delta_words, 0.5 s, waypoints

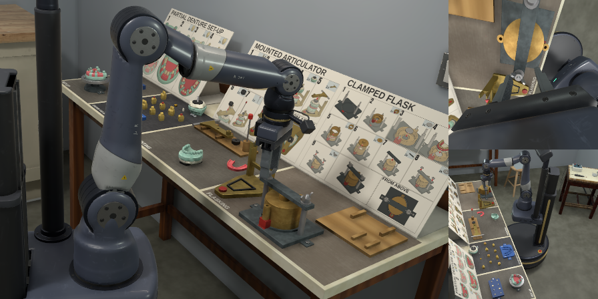R 164 565 1184, -1 100 0, -45 0 -89, 49. Base. Camera 690, 4 41 91, 99 -10 0

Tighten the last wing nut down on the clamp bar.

R down 1 near 35 ccw 20 B500500500
